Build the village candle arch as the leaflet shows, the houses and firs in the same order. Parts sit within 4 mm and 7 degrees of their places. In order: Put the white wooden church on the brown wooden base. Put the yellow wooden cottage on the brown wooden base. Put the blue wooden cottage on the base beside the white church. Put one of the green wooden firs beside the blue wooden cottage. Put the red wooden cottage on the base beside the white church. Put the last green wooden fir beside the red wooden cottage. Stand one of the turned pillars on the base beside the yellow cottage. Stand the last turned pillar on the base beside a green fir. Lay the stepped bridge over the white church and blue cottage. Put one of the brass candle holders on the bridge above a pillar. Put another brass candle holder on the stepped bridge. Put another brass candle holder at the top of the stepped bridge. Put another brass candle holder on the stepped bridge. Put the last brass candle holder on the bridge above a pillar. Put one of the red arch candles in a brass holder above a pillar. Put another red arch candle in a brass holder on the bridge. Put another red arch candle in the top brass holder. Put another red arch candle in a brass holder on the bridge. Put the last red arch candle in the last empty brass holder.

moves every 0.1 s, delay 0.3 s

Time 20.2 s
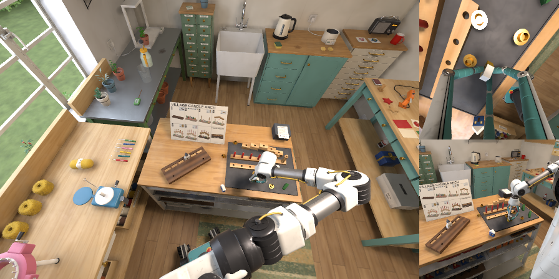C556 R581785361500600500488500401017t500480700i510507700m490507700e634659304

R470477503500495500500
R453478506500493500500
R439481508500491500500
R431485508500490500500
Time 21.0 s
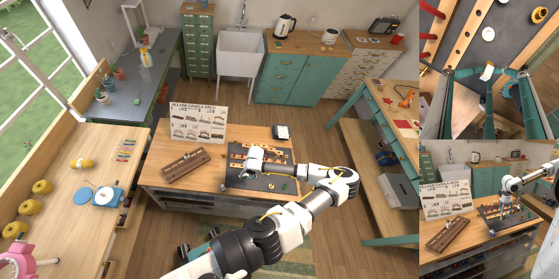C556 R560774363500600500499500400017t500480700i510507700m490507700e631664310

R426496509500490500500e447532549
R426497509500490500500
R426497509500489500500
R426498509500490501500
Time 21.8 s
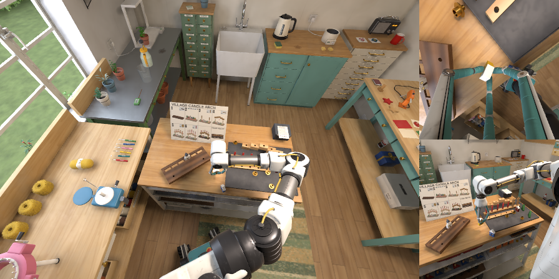C556 R516771369500600499520499402017t500480700i510507700m490507700e603684337

R426500509500490500500
R426500509500490501500
R426500509500489501500
R426501509501489501500e420502512
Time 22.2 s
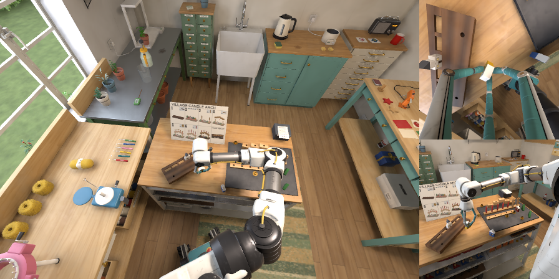C556 R490770372500600500531500405017t500480700i510507700m490507700e583690347

R426502509501490500500e417498508
R426504508501490500500
R428505508501490500500
R434508507501491501500
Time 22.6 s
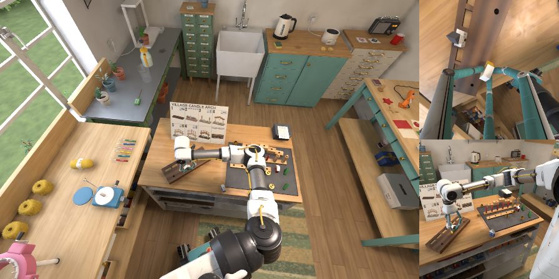C556 R466771375500600499542499409017t500480700i510507700m490507700e560692352

R443510507501492501500
R459514504501494501500
R475515503501496501500
R489512501
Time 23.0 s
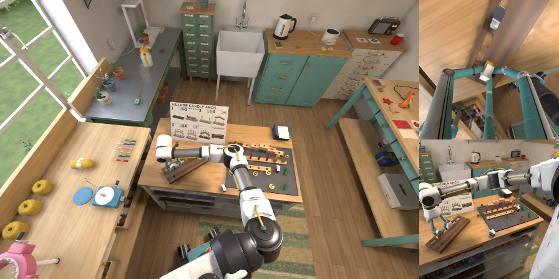C556 R446772378501600500551499414017t500480700i510507700m490507700e536691352

hold
R500503499500499501500
hold
hold
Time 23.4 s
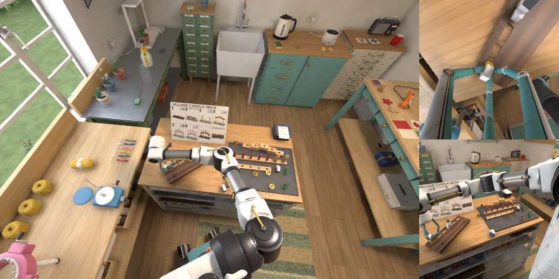C556 R435777379501600500555500417017t500480700i510507700m490507700e525692350

R502500499
R502501499
R502503499499500499500
R502505499
R502506499
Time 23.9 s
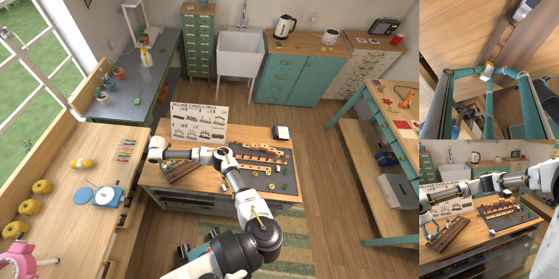C556 R435777379500600500556500417017t500480700i510507700m490507700e524693350

R502507500
R502507499
R502507499
R502507499
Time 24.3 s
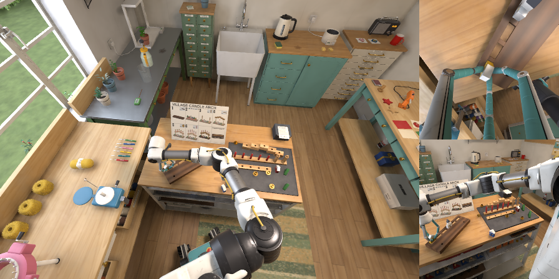C556 R435778379501600499556499417017t500480700i510507700m490507700e523693349

R502506499
hold
R501502499
hold
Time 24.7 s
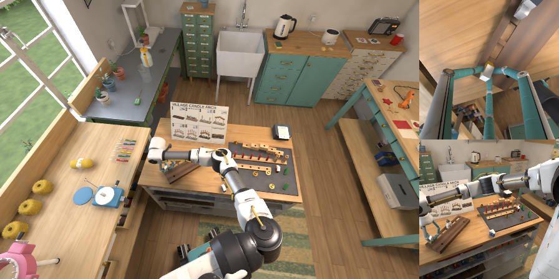C556 R435780379501600499556498417017t500480700i510507700m490507700e523694349

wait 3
Rt500501500i501500500m499500500
Rt500501500
Rt500499500
R502499499t500499500i501500500m499500500
R502494499t500498500i502500500m498500500
R502485499t500498500i503501500m497501500
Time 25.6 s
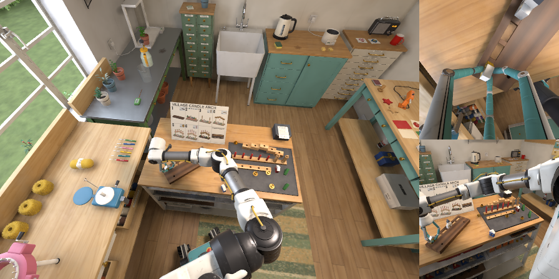C556 R435781379501600499556499417018t500479700i510508700m490508699e522694348

R503473499500502500500t500495500i506503500m493503500
R506463498500504500500t500492500i512506500m489506500
R518464494500511500500t500495500m490505500
R531471489500517499500t500499500e525492509
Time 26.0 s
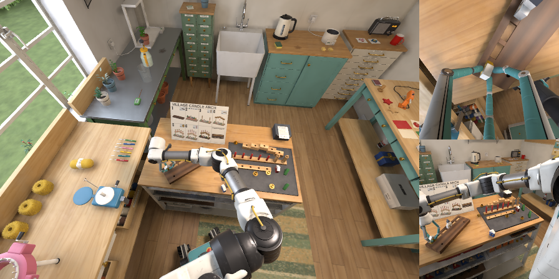C556 R435779379501600499556499417023t500477700i513508700m487508700e523694349

R542481485500522500500t500502500e536497509
R548488483500524500500
R550494482500525500500
R550496482500526500500
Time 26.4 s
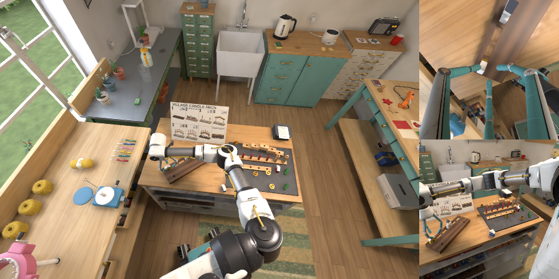C556 R440768378501600499546499411043t500471700i524514700m477514700e529690352

R550498482499526499500
R550499482499525499500
R551500482499525499500
R550500482500525500500
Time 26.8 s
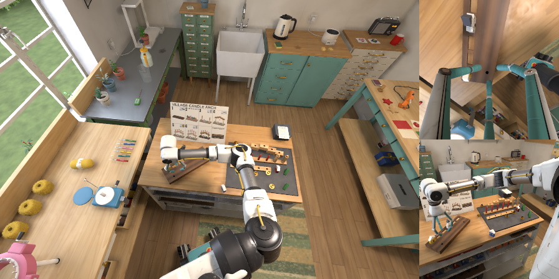C556 R455766372500600500520500402043t500472700i524514700m476514700e545691353

R550500482500525500500
R550501482500525500500
R550502482500525500500
R550502482500526500500
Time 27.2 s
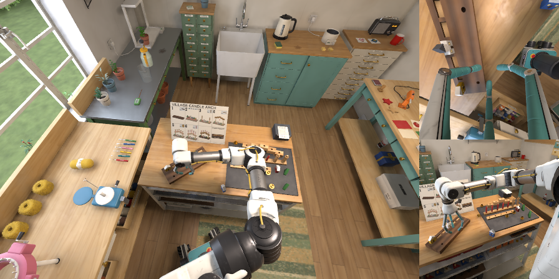C556 R468765368501600499496499400043t500472700i524514700m476514700e561693352

R551503482500526499500
R551503482500526499500
R550504482500525500500
R550504482500525500500
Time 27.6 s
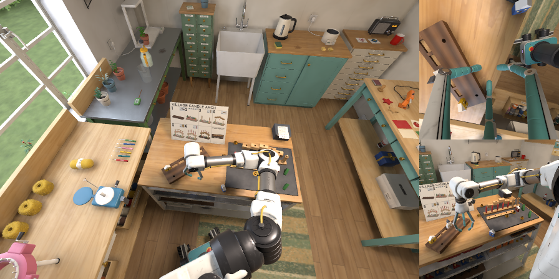C556 R485766362500600500465500406043t500472700i524514700m476514700e576695348

R550505483500525500500
R550506483500525500500
R550508483500525500500
R549510483500525500500
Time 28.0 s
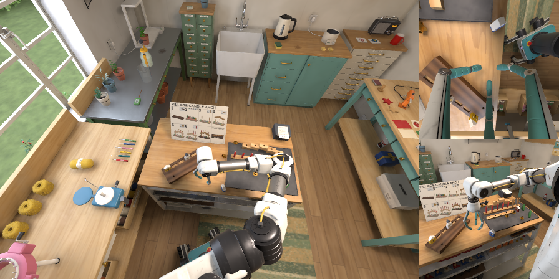C556 R500766356500600500440500420043t500472700i524514700m476514700e591694342

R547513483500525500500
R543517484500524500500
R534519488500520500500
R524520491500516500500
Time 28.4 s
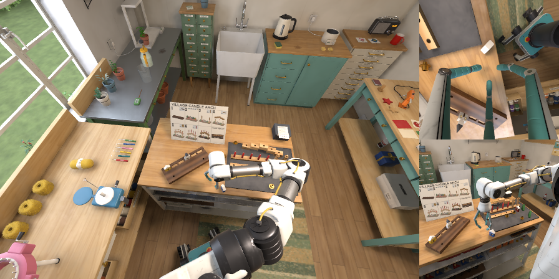C556 R515769351500600500421500439043t500472700i524514700m476514700e605690333

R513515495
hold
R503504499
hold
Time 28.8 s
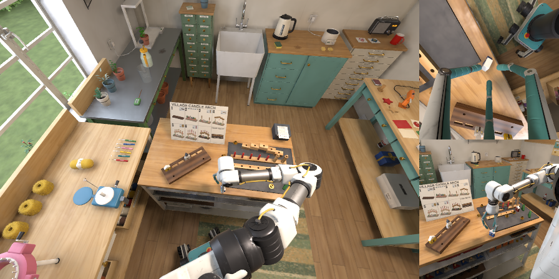C556 R525774348500600500409500458043t500472700i524514700m476514700e615687326

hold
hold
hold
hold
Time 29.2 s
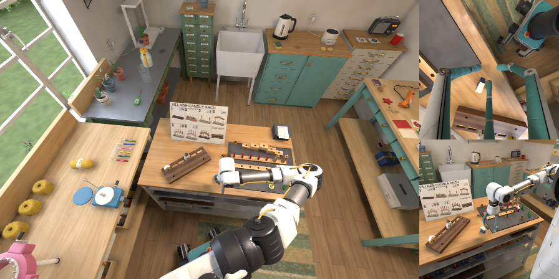C556 R526775347500600500408500460043t500472700i524514700m476514700e615687325

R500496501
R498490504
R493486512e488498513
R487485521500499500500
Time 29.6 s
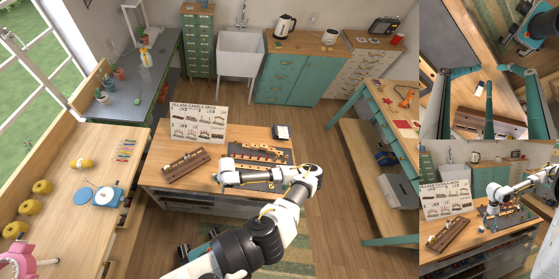C556 R526775347500600500408500460043t500472700i524514700m476514700e616687325

R479490532500498500500
R473496539
R473504540499498500500
R476510536500498500500
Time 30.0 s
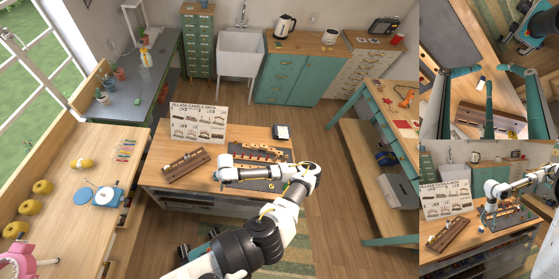C556 R523771352500600500409500459043t500472700i524514700m476514700e614686327

R484514525500498500500
R491516515
R497512506
hold
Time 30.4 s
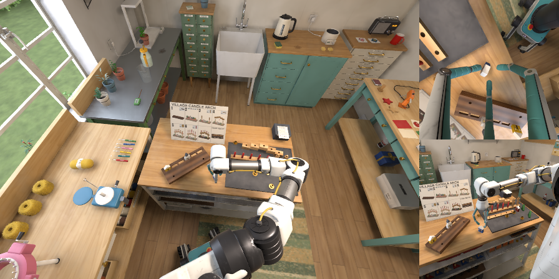C556 R516772362500600499409500458043t500472700i524514700m476514700e605690334

R501503500
hold
hold
R501507500
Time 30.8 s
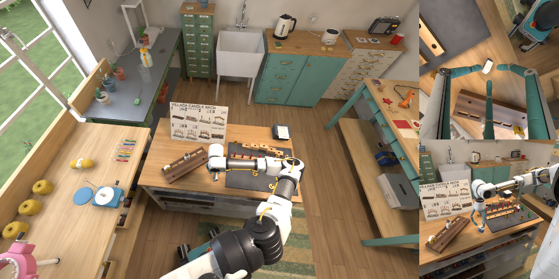C556 R513775366500600499410500456043t500472700i524514700m476514700e601693336

R501514500501500501500
R501523500
R501528500
R502528499
R502524499
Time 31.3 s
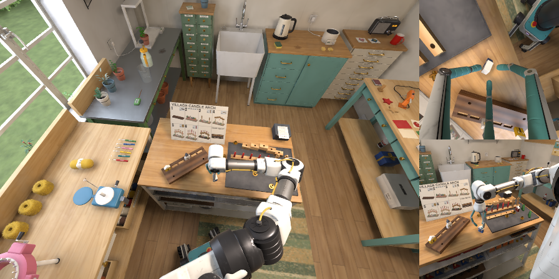C556 R513778366500600500410500457043t500472700i524514700m476514700e601693335

R502515499
hold
hold
hold
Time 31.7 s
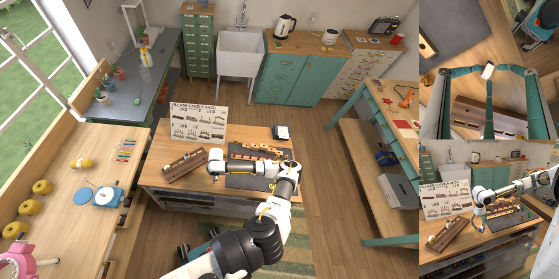C556 R513785367500600500410500457043t500472700i524514700m476514700e600696334

hold
R501501499t500508499i488493499m511494500
hold
Rt500506500i490494500m510494500
Ri496498500
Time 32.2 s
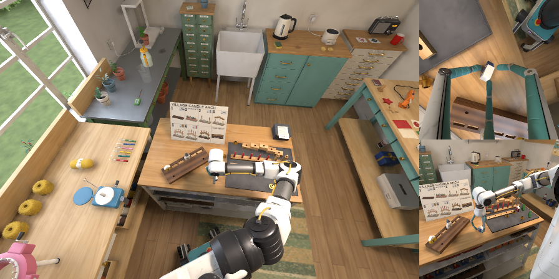C556 R513787367500600500410500456042t500472700i524514700m477514700e600697334

Rt500502500i496498500m503497500
R501501500t500503499i496497499m504496499
Rt500505499i496496499m504495499
Ri497496499m504495498
Rt500506499i498496499
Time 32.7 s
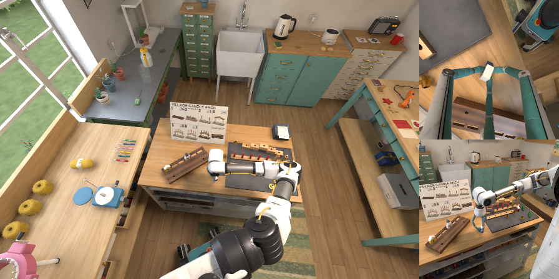C556 R513787366499600500410500456020t500479700i512508700m488508700e600697334

Rt500507499i500496499
Rt500508498i501496499m501495498
hold
hold
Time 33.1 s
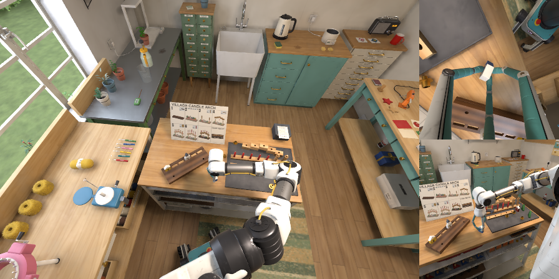C556 R513787367500600500410500456017t500479700i510506700m490507700e600697334

hold
R501494499500501500500
R501485499500504500500
R498472501500510500500
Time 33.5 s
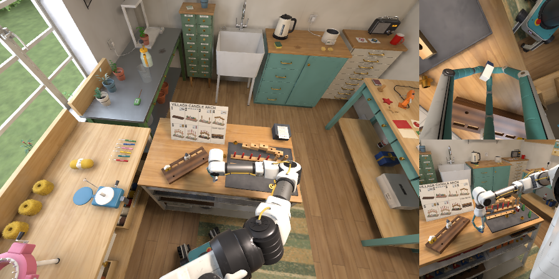C556 R513787367500600500410500456017t500480700i511506699m489507699e600697334

R495462503500517500500
R488456506500522500500
R480455510500524500500
R471459514499525500500e467497523
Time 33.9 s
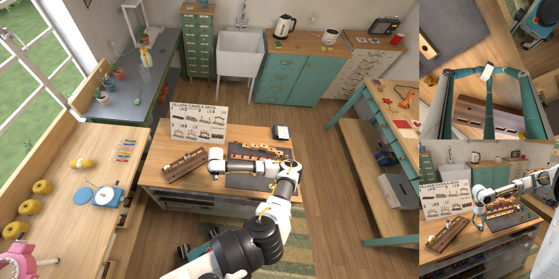C556 R512782367500600500408500462017t500480700i511506699m490507699e600696334

R465465517499526500500e459499525
R460472520499526500500
R457478522500526500500
R455483523500526500500
